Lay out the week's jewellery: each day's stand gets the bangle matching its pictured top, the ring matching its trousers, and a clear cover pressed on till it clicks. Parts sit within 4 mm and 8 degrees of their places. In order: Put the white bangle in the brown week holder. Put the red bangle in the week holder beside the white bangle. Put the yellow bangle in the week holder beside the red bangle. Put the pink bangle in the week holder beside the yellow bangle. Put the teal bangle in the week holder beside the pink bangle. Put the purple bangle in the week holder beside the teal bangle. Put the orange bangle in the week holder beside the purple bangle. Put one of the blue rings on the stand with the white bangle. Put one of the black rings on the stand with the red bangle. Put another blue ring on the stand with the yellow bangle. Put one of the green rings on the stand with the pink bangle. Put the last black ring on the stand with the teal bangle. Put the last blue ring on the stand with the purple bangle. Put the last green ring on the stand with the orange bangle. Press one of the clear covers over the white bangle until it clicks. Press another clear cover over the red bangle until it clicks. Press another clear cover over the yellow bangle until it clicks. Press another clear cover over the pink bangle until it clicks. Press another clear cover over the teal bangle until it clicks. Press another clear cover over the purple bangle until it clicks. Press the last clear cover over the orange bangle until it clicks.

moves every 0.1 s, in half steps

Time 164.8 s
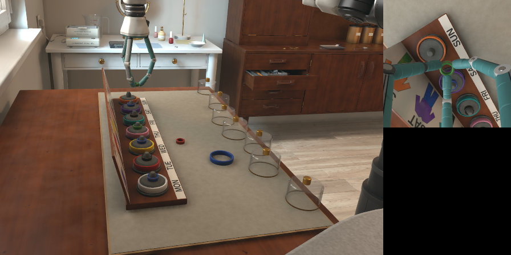C524 R463585531501600500570499428018t500484698i513507699m487507699e544503570

R465500535
R481504521
hold
hold
Ri485491494m516492494
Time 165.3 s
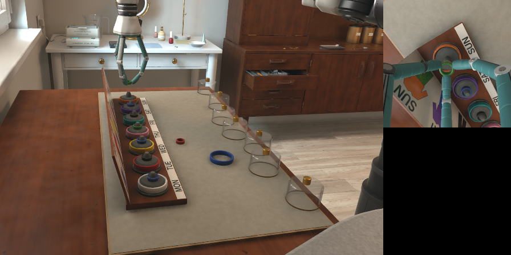C524 R458586536500600500570500428018t500484699i513508699m486507699e543503567

hold
hold
R504512498
R504526498
R506538497
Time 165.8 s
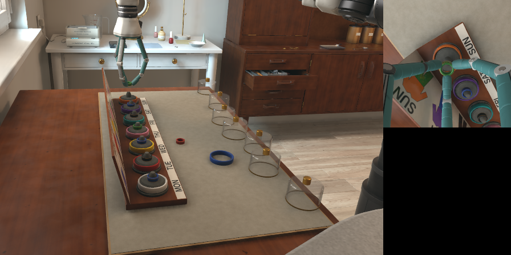C524 R458588536500600500570500428018t500484698i513508699m487507699e543504567

R504538498
R504534498
R504526498
R504518498
R504512498t500509498i488494496m511493496
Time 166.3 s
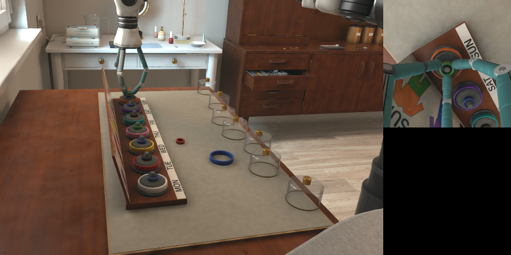C524 R458595536500600500570500428018t500484698i513508699m487507699e542506567

Rt500503499i496498499m504497499
Rt500499500i501500500m499500500
Rt500499500i501500500m499501500
Rt500498500i501501500m499501500
Rt500498500i501501500m498501500
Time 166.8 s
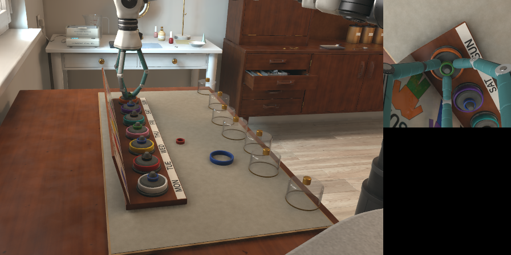C524 R458596536500600500570500428022t500482699i515509699m485509699e542507567

Rt500494500i505503500m495503500
Ri506503500m494503500
Rt500496500i505503500m495503500
hold
hold
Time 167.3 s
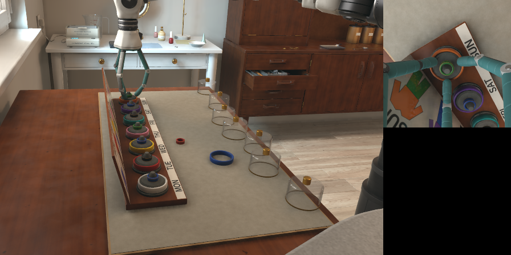C524 R458596536500600500570500428038t500475699i522513699m478513699e542507567

Rt500499500
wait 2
R511478497
R524460489
R554450471
R585452453
R610460441e537492551
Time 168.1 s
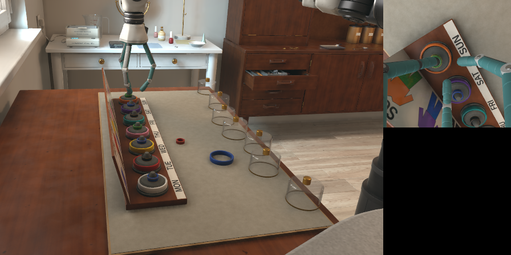C524 R465590532500600500569500428038t500475699i522513699m478513699e546505572

R621464435t500501500i498499500m502499500
R625470433i497498499m503499499
R625474430t500506499i491495498m508495498
R625476430t500499500i500500501m499500500
R625478430t500504499i495497499m505497499
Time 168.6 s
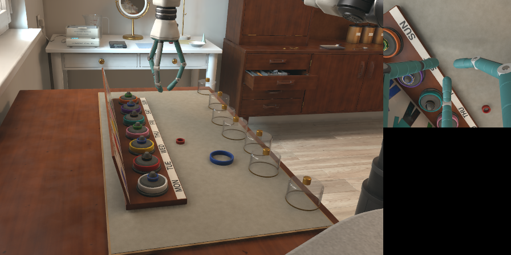C524 R490584518499600500569501428027t500478698i516509698m483509698e554506581

R626478432t500499501i503502501m497502501
R626480432
R626482432t500499501i504502501
R626484432e499494501
R625488430m500500501e493490493
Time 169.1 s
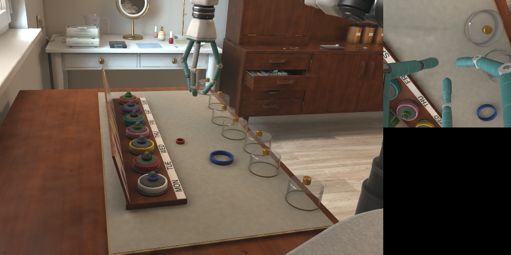C524 R513581505499600500569501428032t500477699i519511699m481511699e556506583

R622490433e487486488
R614494439e482486484
R600498445e481488479
R578506458e484492482
R557510471e488496486
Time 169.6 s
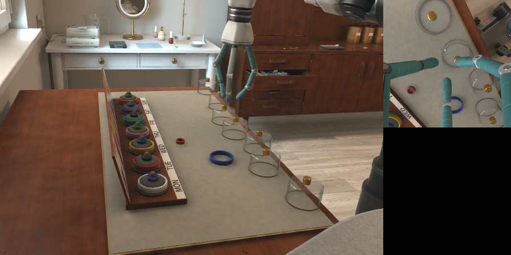C524 R537580492499600500570501428032t500478699i519511699m481511700e552503579

R535508483e494500495
hold
hold
hold
hold
R500522500
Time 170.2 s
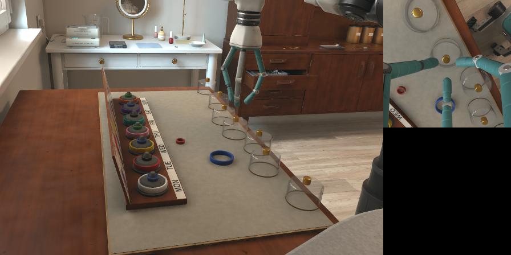C524 R541582490500600500570500428032t500478699i519511699m481511700e550502577

R499546499
R499560499
R500558497t500502500i498499500m503498500
R501544499t500503499i496498499m504498499
R503530500t500507498i490495497m510494497
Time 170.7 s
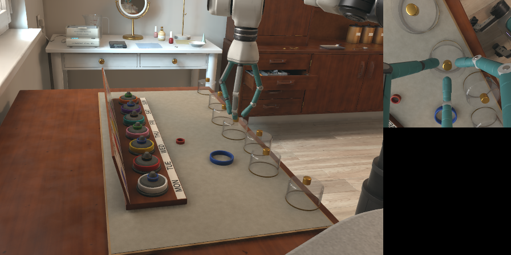C524 R541592490500600500570500428027t500480699i518510699m483510700e549505576

R503516500t500501500i499499500m502499499
Rt500504499i495497498m506497498
Rt500498502i504502502m496503502
Rt500500501i500500501m499501501
R503498500t500502501i499500502m501499502
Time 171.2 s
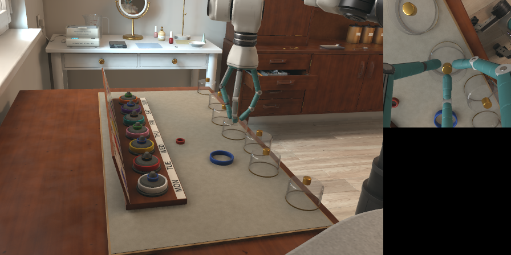C524 R541594490500600500570500428021t500482700i515508699m486508699e549505576

Rt500505500i497498501
Rt500505500i496498500m504498500
Rt500502500m503498499
Rt500505498i492495497m508495497
Rt500510496i486492494m515491494
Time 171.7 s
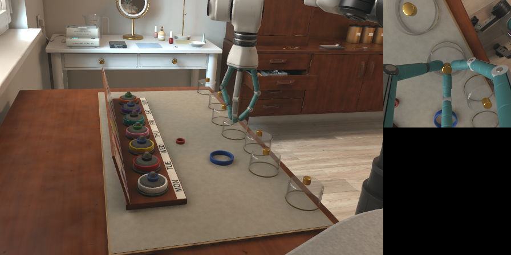C524 R541594490500600500570500428013t500487699i511507700m489506699e549505576

Rt500513495i483490493m517490493
R503494497
R501478496
R495460487m516490493e496482496
R479446461
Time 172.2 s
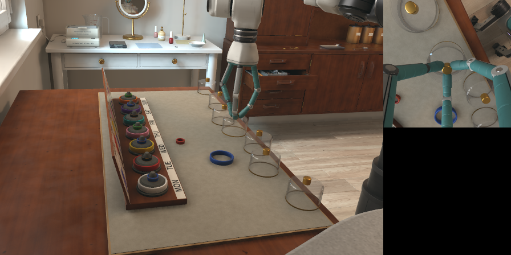C524 R540591489500600500569500428010t500488699i510506699m490506699e549504576

R458442431
R441448405
R432456388
R429464382
R429468379e452468384
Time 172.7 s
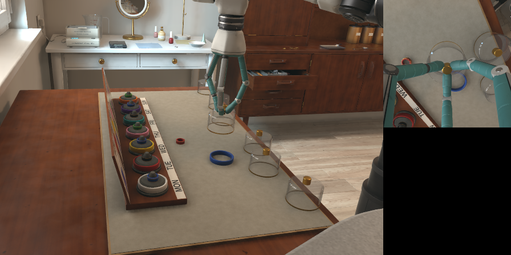C524 R527582469500600501569500428010t500488699i510506699m490506699e538495557

R426472380e456472383
R426476380e465480382
R426478380e470486382
R426480380
R426482380
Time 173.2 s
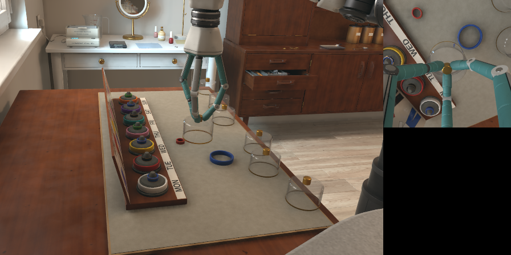C524 R511578444501600501569500428010t500488699i510506699m490506699e530491532

R426486380
R426490380
R428492381
R434496389
R443500403
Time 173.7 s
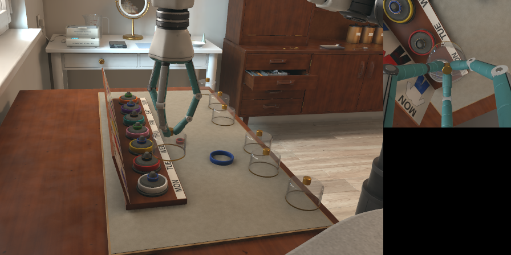C524 R496576419501600501570500428010t500488699i510506699m490506699e529493504

R456506427
R470510447
R483508471
hold
hold
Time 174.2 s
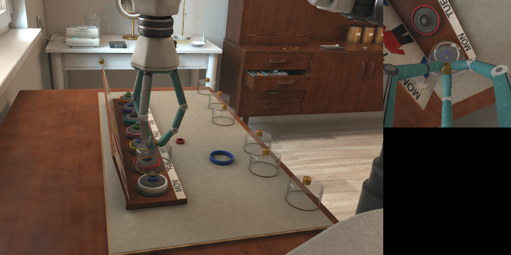C524 R490578411500600500570500428010t500488699i510506699m490505699e531497490

hold
hold
R503514497
R501534496
R501548496
R501550496
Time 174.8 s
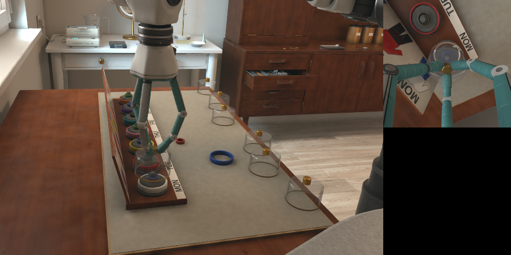C524 R490582410500600500570500428010t500488699i510506699m490505699e531500490

R503542497
R503532500
R503524500
R503518500t500511496i485489493m516489492
R503514500
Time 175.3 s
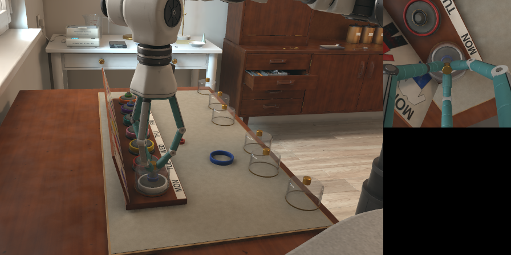C524 R490590410500600500570500428010t500488699i510506699m490505699e530503489

R503512500
R503514500i484491493m515491493
R503518500
R501522499
R501526499
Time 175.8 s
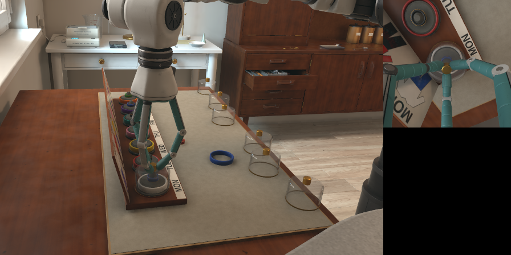C524 R490591410500600500569500428010t500487698i511505698m491505698e530504489

R501526499
hold
hold
R501510499
R503498500t500510497i487494496m512494496
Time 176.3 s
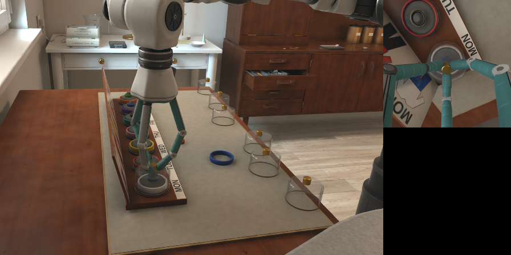C524 R490591410500600500569500428010t500487698i511505698m491505698e530505488

R503494500t500503499i496498499m504498499
Rt500499500i501500500m499500500
Rt500499500i501500500m499500500
R503496500t500498500i501501500m498501500
Rt500498500i501501500m498501500
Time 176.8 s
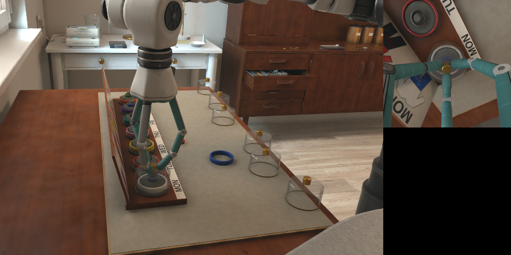C524 R490591410500600500570500428014t500485698i513506699m490506699e530504489

Rt500494500i505503500m494504500
Ri505504500m493504500
Rt500496501i505504501m494504501
Rt500498501
R506494500
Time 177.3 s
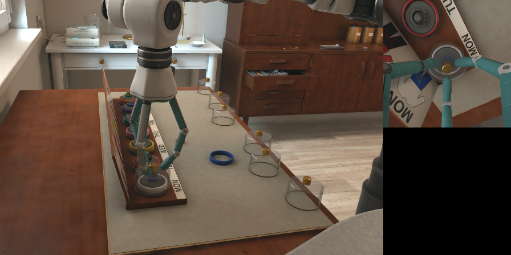C524 R490591410500600500570500428030t500478699i519510699m482511699e530504489

R511478500
R523462499
R555454499m499500500e499464521
R589458501500498500500
R618466503500496500500
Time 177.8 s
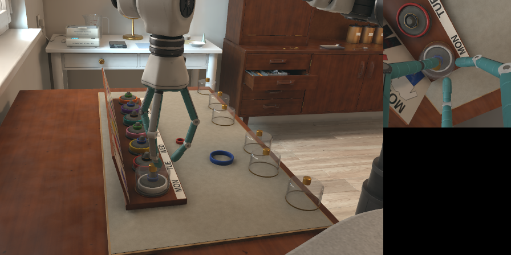C524 R497585410499600500570500428031t500478699i519511700m481511699e530498492

R630474501500494500500
R635478502501494499500
R637482502501494499500
R637484502
R637486502501496499500
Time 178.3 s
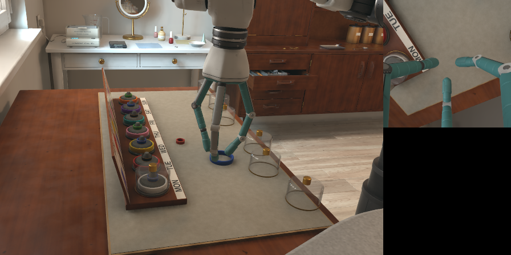C524 R524581410499600500572501431031t500478699i519511700m481511699e530491498

R639488501501494499500
R639490501e508478488
R637492499500494497500e510478477
R633496501499494499500
R622502501
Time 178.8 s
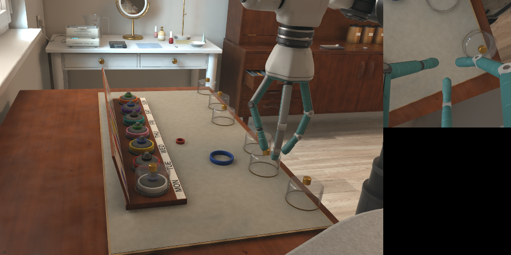C524 R552579410499600500575500434031t500478699i519511700m481511699e532486494

R606506500
R582510500501498499500
R558514499
R533512500
R516506501
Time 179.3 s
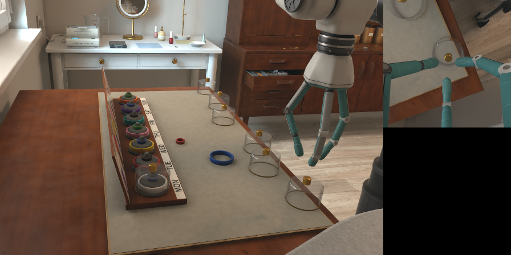C524 R568581410500600500576500435031t500478699i519511700m481511699e534485489

hold
hold
R503498500
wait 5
R500524500
R500548500
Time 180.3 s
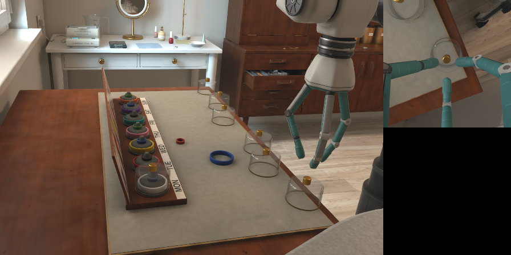C524 R568584411500600500576500435031t500478699i519511700m481511699e534486489

R499562501
R500558500t500502500i497499500m503499500
R503544500t500503499i496498499m504498499
R503532500t500508498i490494497m510495497
Rt500501500i499499500m501499500
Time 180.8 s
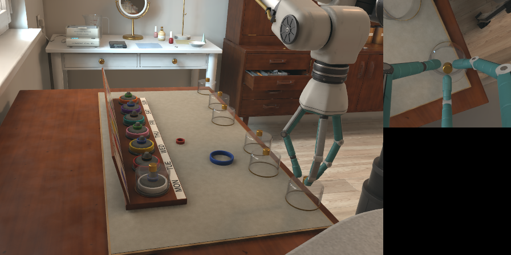C524 R568594411500600500576500435017t500484698i512507698m487507698e533492487

Rt500504499i494497498m506497498
Rt500497502i504503502m496502502
R503500500t500500501i500500501m500500501
Rt500502501i503502501m501499501
Rt500505500m503498500
Rt500505500m503498500
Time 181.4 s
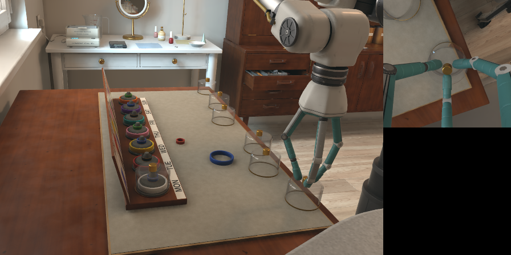C524 R567595411500600500576500435018t500485700i515509699m488507699e533492487

Rt500502500i498499500
Rt500505497i491495497m508496497
Rt500510496i485491495m514492494
R503498500
R503494500t500506498i492495497m509494496
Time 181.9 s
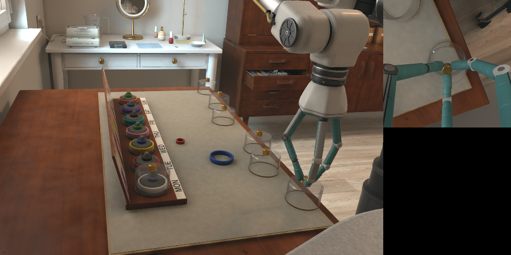C524 R568595411500600500576500435011t500488698i511506698m490506698e533492487

R499480501
R489464503
R461454510
R428450518500502500500
R400452525500504500500
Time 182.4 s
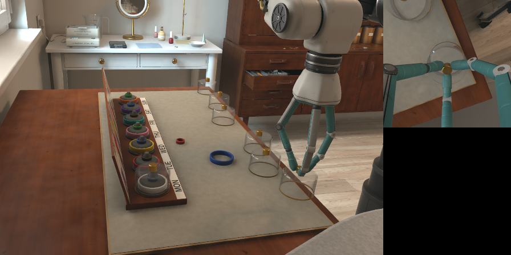C524 R562588412500600500576500435011t500488698i511506698m490506698e532490492

R385456530500504500500
R381462531500504500500e490496564
R378464531501506501500e492496561
R375466531e495498550
R375468531501506501500e496500545
